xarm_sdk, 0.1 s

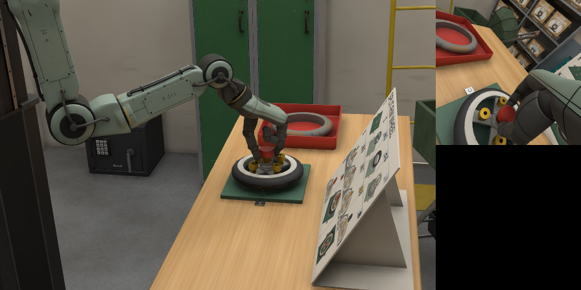R 432 356 88, 0 1 -100, 78 63 1, 16, tips 18 31 148, 21 79 149, 8 52 77, -13 50 70. Camera 1049 -1081 804, -42 81 -41, 89 45 -5
arm.set_servo_cartesian([431.6, 355.9, 87.8, 179.6, -0.2, 129.1])
arm.set_gripper_position(116)
arm.move_thumb(18.4, 30.7, 148.3)
arm.move_index(20.7, 78.5, 149.2)
arm.move_middle(8.1, 52.4, 77.3)
arm.move_ring(-13.3, 49.6, 69.9)

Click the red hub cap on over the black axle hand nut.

arm.set_servo_cartesian([431.5, 354.9, 74.7, 180.4, -0.1, 129.2])
arm.set_gripper_position(5)
arm.move_thumb(24.3, 74.0, 130.2)
arm.move_index(28.2, 38.2, 130.4)
arm.move_middle(8.1, 53.4, 76.2)
arm.move_ring(-13.3, 50.0, 68.9)
